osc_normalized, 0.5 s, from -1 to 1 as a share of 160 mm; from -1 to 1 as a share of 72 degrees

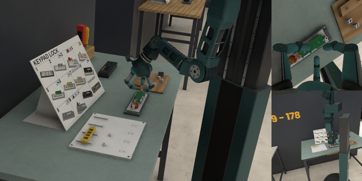R 84 -381 68, -20 -17 -96, -90 43 12, 40, tips 0 -29 137, 24 14 138, -24 14 138. Base. Camera 1160 766 744, -62 -68 -40, -76 64 9

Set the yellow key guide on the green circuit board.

[0.574, 0.217, 0.048, 0.056, -0.024, 0.118, 0.35, 0.000, -0.022, -0.004, 0.033, 0.019, 0.000, -0.035, 0.019, 0.002, 0.000, 0.000, 0.000]
